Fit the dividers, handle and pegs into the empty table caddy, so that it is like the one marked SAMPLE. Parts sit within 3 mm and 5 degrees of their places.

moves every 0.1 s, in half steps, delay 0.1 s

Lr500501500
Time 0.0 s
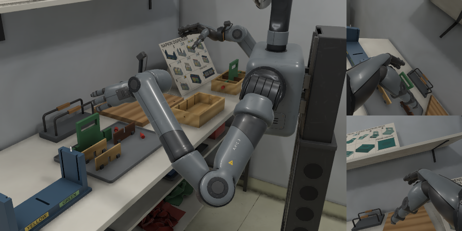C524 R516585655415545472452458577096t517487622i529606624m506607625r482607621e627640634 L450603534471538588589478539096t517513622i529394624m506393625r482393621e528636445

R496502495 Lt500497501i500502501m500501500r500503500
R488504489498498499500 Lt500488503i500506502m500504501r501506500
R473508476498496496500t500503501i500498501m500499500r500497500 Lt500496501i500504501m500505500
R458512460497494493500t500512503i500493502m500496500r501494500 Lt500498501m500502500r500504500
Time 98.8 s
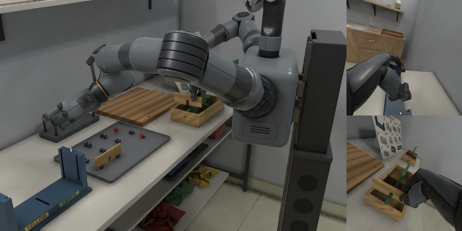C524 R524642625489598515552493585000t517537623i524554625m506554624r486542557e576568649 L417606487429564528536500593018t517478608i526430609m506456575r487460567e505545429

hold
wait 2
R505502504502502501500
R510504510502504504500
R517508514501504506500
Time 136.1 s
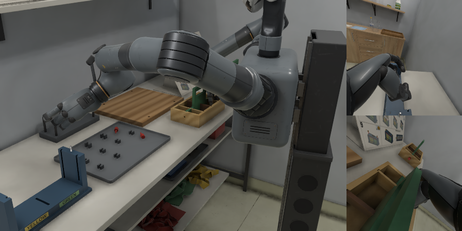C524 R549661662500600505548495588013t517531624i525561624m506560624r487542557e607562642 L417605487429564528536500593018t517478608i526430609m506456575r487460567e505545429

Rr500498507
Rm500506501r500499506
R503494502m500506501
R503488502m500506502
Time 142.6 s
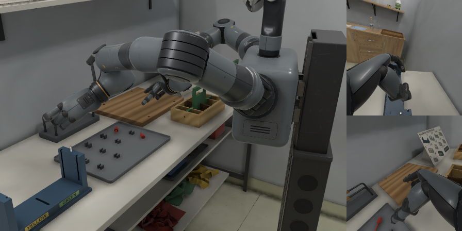C524 R471639615427568507512503599068t517488622i529602625m506544575r487540566e554575646 L417605487429564528536500593018t517478608i526430609m506456575r487460567e505545429

R461526479489496475500
R455528477487496473500t500501500i500497500
R453528476485496472500t500503501
R455528477487496471500t500508502i500495501m500500499
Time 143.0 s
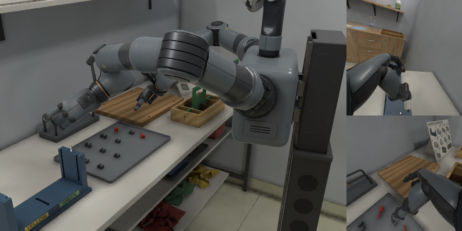C524 R462646610442581498511511599064t517491623i528599625m506544575r487540566e546578643 L417606487429564528536500593018t517478608i526430609m506456575r487460567e505545429

R455530477487496471500t500505501i500498500m500501500
R453530476485496472500t500506501i500495501m500500499
R455530477487496473500t500512502i499487502m500500498r500501498
R460530481489496475500t499502499i500498499m500500501r500500501
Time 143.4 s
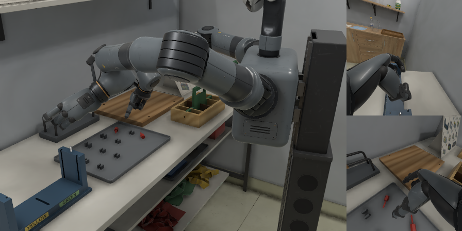C524 R453653604461591487512519597052t517500625i528593626m506544574r487540566e535582636 L417605487429564528536500593018t517478608i526430609m506456575r487460567e505545429

R469530485490496480500t499502500i500498500m500499500r500501500
R479526488494498488500t500508500i500493500m500500498r500500498
R490518493496500495500t500497499i500502499m500500501r500500501
R498512499498500499500t500505500i500494500m500501500r500499500
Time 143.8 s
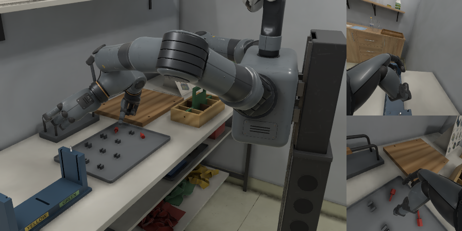C524 R448658601471594481512523596042t517506625i527586626m506544573r487541565e530586632 L417606487429564528536500593018t517478608i526430609m506456575r487460567e505545429

Rt500493499i501507499m500500502r500500502
hold
Rt500495499
hold
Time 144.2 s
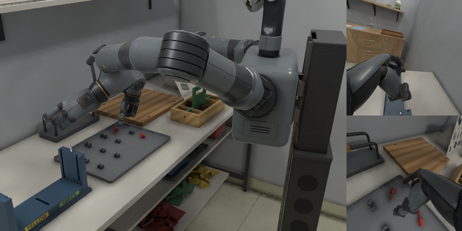C524 R448659602471594481512524596052t517500624i528592625m506544575r487540567e530586632 L417606487429564528536500593018t517478608i526430609m506456575r487460567e505545429

hold
R499502492
R497504480
R495508469
R492510460
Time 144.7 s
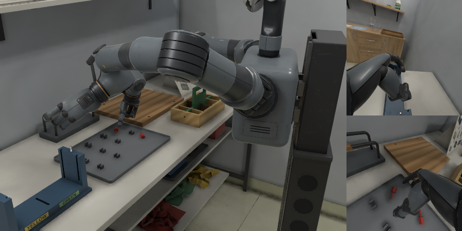C524 R447660599471594481512524596052t517500624i528593625m506544575r487541567e528587630 L417605487429564528536500593018t517478608i526430609m506456575r487460567e505545429

R492510457
R494512461
R495516469
R496520478
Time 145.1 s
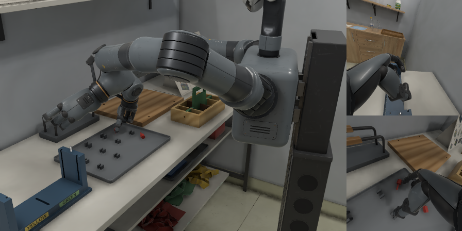C524 R446662590471594481512523596052t517500624i528593625m506544575r487541567e523589625 L417606487429564528536500593018t517478608i526430609m506456575r487460567e505545429

R495522489
R494520495
R488512496
R482504494
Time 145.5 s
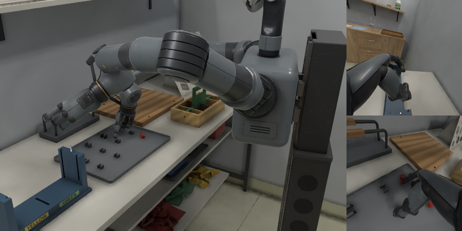C524 R444667588471594481512523596052t517500624i528593625m506544575r487541567e521592622 L417605487429564528536500593018t517478608i526430609m506456575r487460567e505545429

R478500496
R476500500
R477500508
R479500512
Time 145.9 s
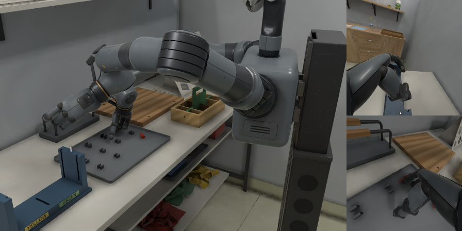C524 R439667588471594481512523596052t517500624i528593625m506544575r487541567e519592619 L417606487429564528536500593018t517478608i526430609m506456575r487460567e505545429

R483500517i500500499
R486498519
R491488516
R496476512500500500500t500501500i500498500
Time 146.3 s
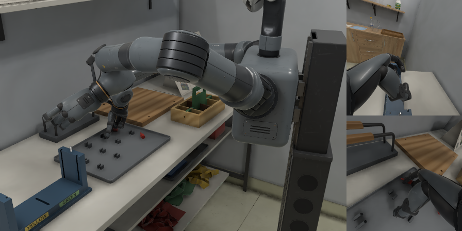C524 R436667592471594481512524596052t517500624i528592625m506544575r487541567e519592619 L417606487429564528536500593018t517478608i526430609m506456575r487460567e505545429

R500470510501502498500i500499501
R503474510504506498500t500502500i500496499
R505488513507508497500t500503500i500496500
R507502517507512497500t500509501i499489500m500500498r500500498
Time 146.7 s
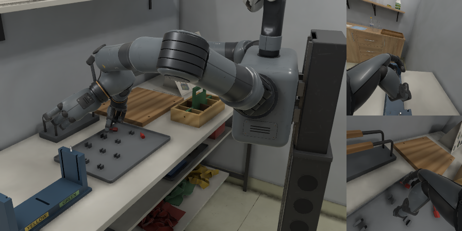C524 R436661594471594483515522596049t517501624i527589625m506544575r487541567e519589619 L417605487429564528536500593018t517478608i526430609m506456575r487460567e505545429

R509508519507514497500t500503498i500497495m500501500r500499500
R509510519510514497500t500504493i500498493m500500501
R510510517510512497500i500501493m500500501r500500501
R510508517508512496500t500502493i500498493
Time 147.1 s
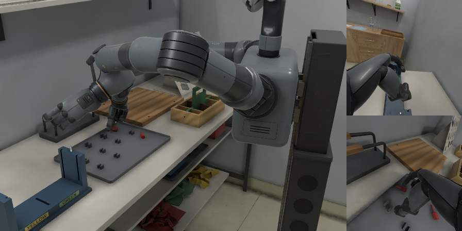C524 R438663598472596492525516596040t517508620i527584619m506544575r487540567e518590618 L417605487429564528536500593018t517478608i526430609m506456575r487460567e505545429

R510508520508514496500t500503493i500496493
R509508519508514496500t500504493i500496493
R507510517507512497500t500505493i500496495
R507510517507512497500t500505495i500495497
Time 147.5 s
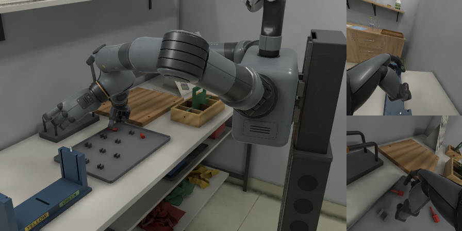C524 R440665602475597500535509593034t517512611i527579611m506544575r487540567e517591616 L417605487429564528536500593018t517478608i526430609m506456575r487460567e505545429

R507508515507508497500t500505497i500495499
R504506508504504498500t500505499i500495500
R502506501t500505499i500495500
R500506500t500505500i500495500
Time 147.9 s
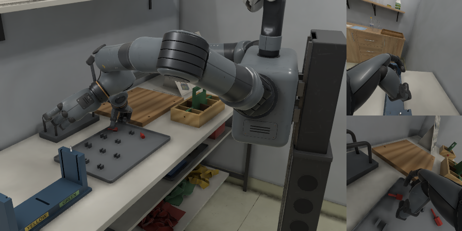C524 R441667605476597504540506592025t517517608i526573609m506544575r487540567e517592615 L417606487429564528536500593018t517478608i526430609m506456575r487460567e505545429

R500504500
R500502500t500503500
R500502500
Rt499500500i500499500
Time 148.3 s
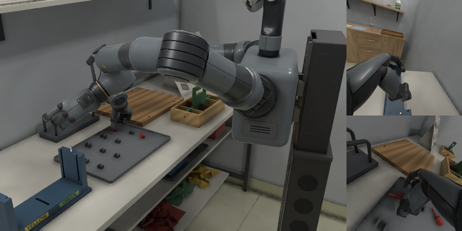C524 R441668605476597504540506592018t518522608i526569609m506544575r487540567e517592615 L417606487429564528536500593018t517478608i526430609m506456575r487460567e505545429

Rt500502499i500496498m500500499r500500499
Rt500501500i500500501m500500501r500499500
Ri500501500m500500501r500500501
Rm500500501r500500501
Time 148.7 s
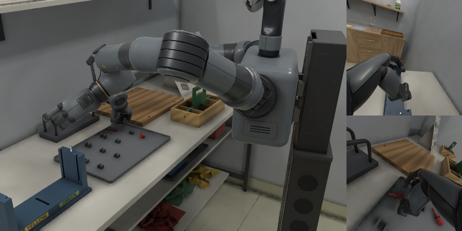C524 R441668605476597504540506592016t517524607i526569609m506544575r487540567e517592615 L417606487429564528536500593018t517478608i526430609m506456575r487460567e505545429

Ri500501500
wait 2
R498504499
R498510499499498502500
R498516499
R497518500
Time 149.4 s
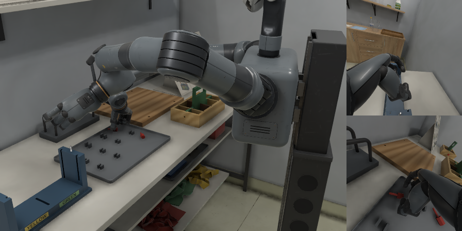C524 R441669605476597504539506592016t517524607i526569609m506544575r487540567e517593615 L417606487429564528536500593018t517478608i526430609m506456575r487460567e505545429

R498516499
R500512500
R500508500
hold
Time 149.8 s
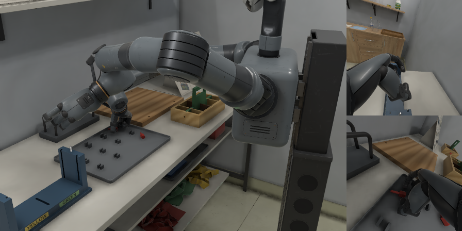C524 R441672605476597504539506592016t517524607i526569609m506544575r487540567e516595614 L417606487429564528536500593018t517478608i526430609m506456575r487460567e505545429

R501500498
hold
hold
hold
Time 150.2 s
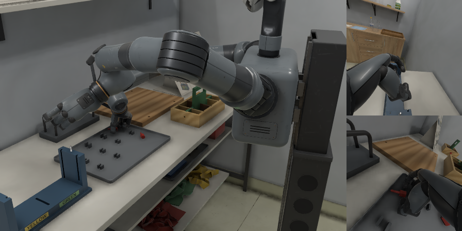C524 R441673605476597504539506592016t517524607i526569609m506544575r487540567e516595614 L417606487429564528536500593018t517478608i526430609m506456575r487460567e505545429

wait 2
R500502500
hold
R502504501
hold
R500502500t500505500i500495500
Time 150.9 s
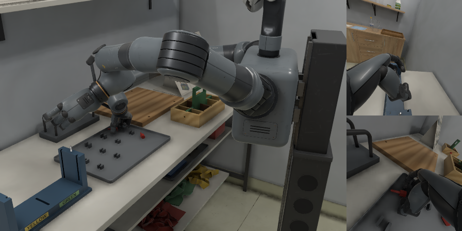C524 R441673605476597504539506592016t517524607i526569609m506544575r487540567e516595614 L417606487429564528536500593018t517478608i526430609m506456575r487460567e505545429

hold
Ri500495500
Ri500495500
Rt500501500i500495500
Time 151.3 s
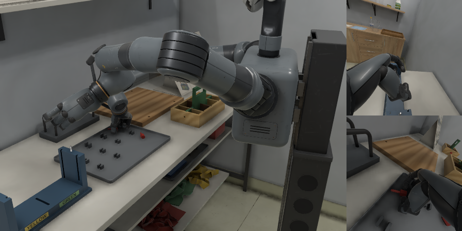C524 R441673605476597504539506592009t517528608i525563609m506544575r487540567e516595613 L417606487429564528536500593018t517478608i526430609m506456575r487460567e505545429

Rt500501500i500495500
Rt500502500i500495500
Rt500499500i500499500
Rt500502499i500498498m500500498r500500498
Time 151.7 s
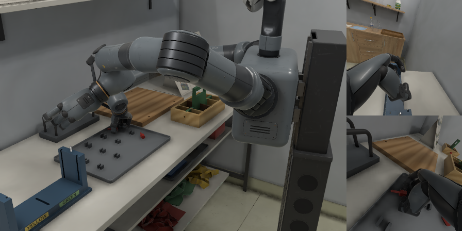C524 R441673605476597504539506592006t517529608i525559610m506544575r487540567e516595613 L417605487429564528536500593018t517478608i526430609m506456575r487460567e505545429

R500502500t501504498i500497497m500500497r500500497
hold
Rt501505498i500496499m500500497r500500497
Rm500500497r500500497
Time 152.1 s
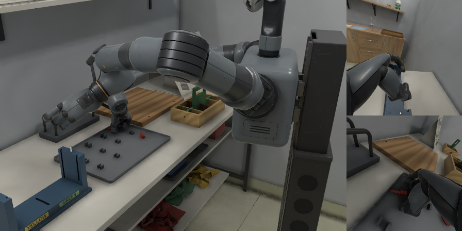C524 R441673605476597504539506592005t517530607i525558608m506544572r487540564e516595613 L417606487429564528536500593018t517478608i526430609m506456575r487460567e505545429

R500502500m500500497r500500497
Rm500500497r500500497
Ri500496499m500500497r500500497
hold
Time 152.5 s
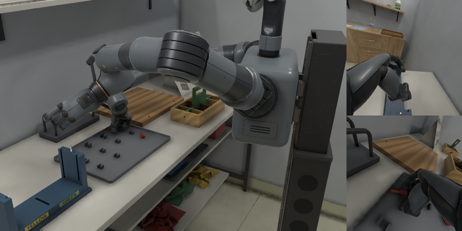C524 R441674605476597504539506592004t517530607i525558608m506544568r487540560e516595613 L417605487429564528536500593018t517478608i526430609m506456575r487460567e505545429

Ri500496499m500500497r500501497
hold
hold
R500500500t501508498i500493497m500501498r500502499
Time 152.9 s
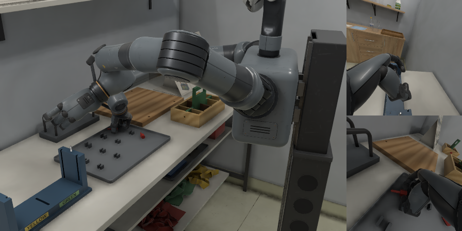C524 R441674605476597504539506592004t517530607i525558609m506544566r487541557e516595613 L417605487429564528536500593018t517478608i526430609m506456575r487460567e505545429

R500498500t501511496i499491495
R500490500
R502480501500498500500t502511496i499490495m500500499
R503472502500496500500
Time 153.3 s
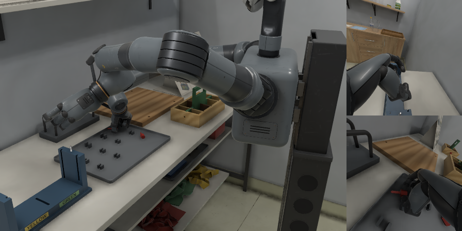C524 R441671605476597504538506592003t516532607i525557608m506545564r486543557e517594614 L417606487429564528536500593018t517478608i526430609m506456575r487460567e505545429

R504468505500494500500t503511496
R506466509501486498500
R509470514501478498500
R514476522501472498500
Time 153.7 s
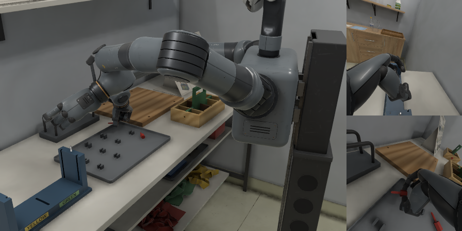C524 R442665607476597502528506596003t516531607i525556608m506545564r486543557e519589620 L417606487429564528536500593018t517478608i526430609m506456575r487460567e505545429

R514482525500468497500
R517482524500466497500
R517482524500464497500
R517482524500464497500
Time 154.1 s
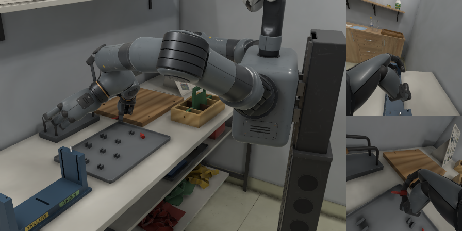C524 R446661612478597496503505600003t516531607i525556608m506545564r486543557e527584629 L417606487429564528536500593018t517478608i526430609m506456575r487460567e505545429

R517484524501466498500
R515484523500466500500
R515484523498466499500
R517482524500464497500
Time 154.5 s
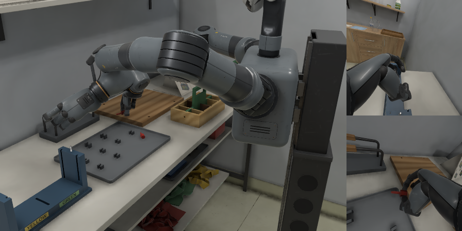C524 R449657617480598490477505597003t516531607i525556608m506545564r486543557e537579637 L417606487429564528536500593018t517478608i526430609m506456575r487460567e505545429

R517482524501464498500
R515484523501466498500
R515484523500466497500t504511495
R515482523500464497500
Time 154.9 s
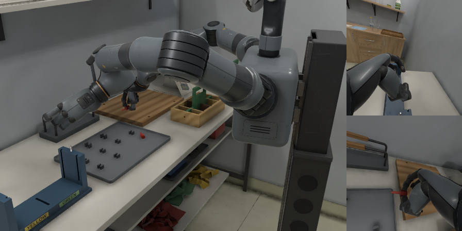C524 R453653622485598486452505588003t516531607i525556608m506545564r486543557e547576643 L417605487429564528536500593018t517478608i526430609m506456575r487460567e505545429

R515482523501464498500
R515484523500466500500
R515484523500466497500
R515484523500464497500
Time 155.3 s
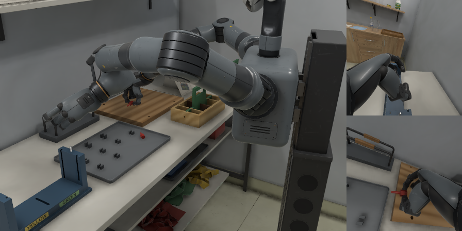C524 R456649627490598484430505572003t516531607i525556608m506545564r486543557e557573647 L417605487429564528536500593018t517478608i526430609m506456575r487460567e505545429

R515484523500464500500
R515484523500464500500
R516482522501464498500
R516484522500466497500
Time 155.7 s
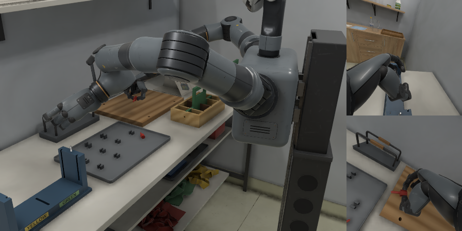C524 R460645632495598483414505550003t516531607i525556608m506545564r486543557e565572649 L417605487429564528536500593018t517478608i526430609m506456575r487460567e505545429

R515484523498466499500
R514486522500468500500
R512488518502472501500
R507490510500480500500
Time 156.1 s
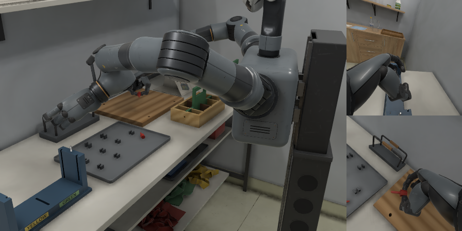C524 R463642637499599483404504529003t516531607i525556608m506545564r486543557e571573650 L417605487429564528536500593018t517478608i526430609m506456575r487460567e505545429

R505494506500488500500
R503498502500494500500
hold
R500500500
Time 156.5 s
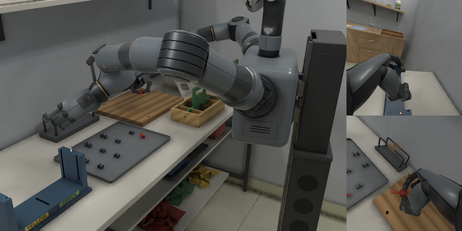C524 R464641637500599483403504523003t516531607i525556608m506545564r486543557e572573650 L417605487429564528536500593018t517478608i526430609m506456575r487460567e505545429

Rt504512495i499491496
B500500499
B500500493
B500500482
R502500501 B500500467
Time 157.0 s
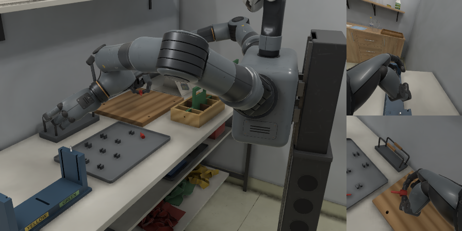C524 R465641639500599483403504525003t516532607i525557609m506545564r486543557e574573650 L416606489429564529537500593018t517478608i526430609m506456575r487460567e503545431

R502500504 L501498506 B500500454
R504500505 B500500443
B500500436
R502500501 B501500429
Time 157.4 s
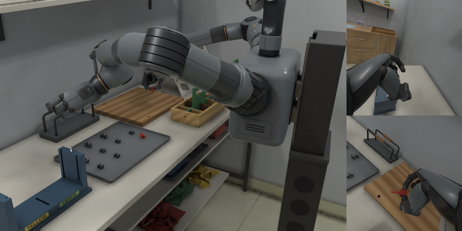C524 R484641655498599483408504538003t516532607i525557609m506545564r486543557e596573650 L414605514434564539550500586018t517478608i526430609m506456575r487460567e490545445

L500500500 B501500426
B501500423
R502500501 B501500424
L502498501 B501500428
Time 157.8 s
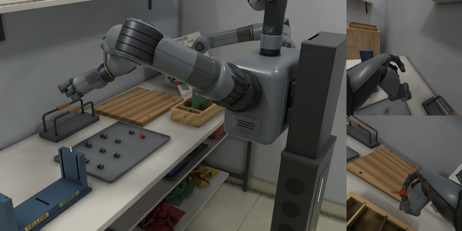C524 R516641674494599484419504558003t516532607i525557609m506545564r486543557e625573645 L417606552444564552568500573018t517478608i526430609m506456575r487460567e476545469

R501498498 B501500433
B501500442
L500500497 B501500452
R497500498 L498500496 B500500464
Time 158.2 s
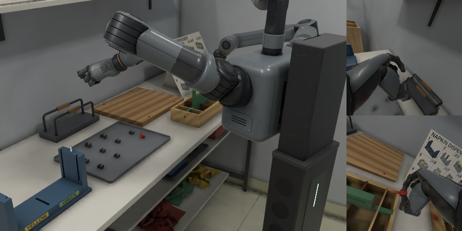C524 R548641685491598485431504573003t516532607i525557609m506545564r486543557e647573635 L426605584455564562581500559018t517478608i526430609m506456575r487460567e468545490

B500500476
R497498498 B501500490
R494498498 L498500496
hold
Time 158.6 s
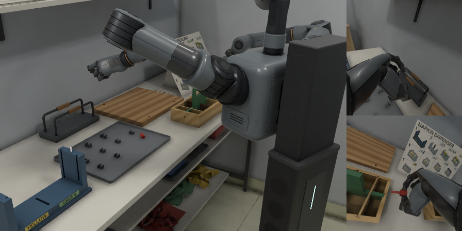C524 R558641687490598486436504577003t516532607i525557609m506545564r486543557e652573633 L431605594459564565585500553018t517478608i526430609m506456575r487460567e467545495

hold
hold
Rt505512494i499490495
hold
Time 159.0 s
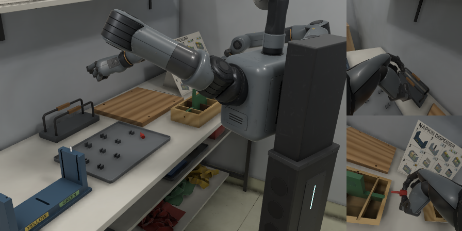C524 R557641687490599486436504576003t516532607i525557609m506545564r486543557e651573633 L430605593459564565584500554018t517478608i526430609m506456575r487460567e467545494

hold
hold
R498500499
R497498498500498500500
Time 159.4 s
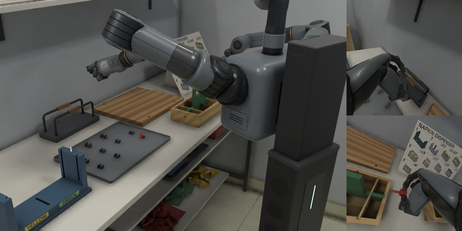C524 R557641687490599486436504576003t518532607i525557609m506545564r486543557e651573633 L430605593459564565584500554018t517478608i526430609m506456575r487460567e467545494

R491498496500496500500e498510503
R486498495501496498500e495524506
R486498492501494498500e499528504
R486496492500494500500e499534504
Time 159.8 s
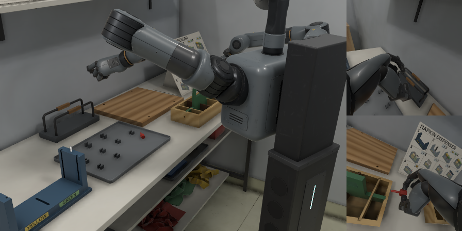C524 R554641686491599486434505575003t518532607i525557609m506545564r486543557e651577634 L430605593459564565584500554018t517478608i526430609m506456575r487460567e467545494

R488494496500496500500e499540504
R491492499e500540503
R498492503e504540501
R507492507499502502500e508544496 Le500506497
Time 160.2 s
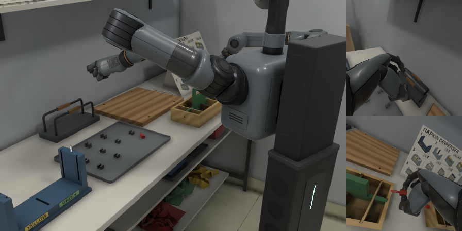C524 R552640685492599486431505573003t518532607i525557609m506545564r486543557e651586634 L430606593459564565584500553018t517478608i526430609m506456575r487460567e467545494

R513492509499504502500e510544493
R518492513500506503500e511536491
R521494512499506502500e511528491
R519496511499504502500e507524493
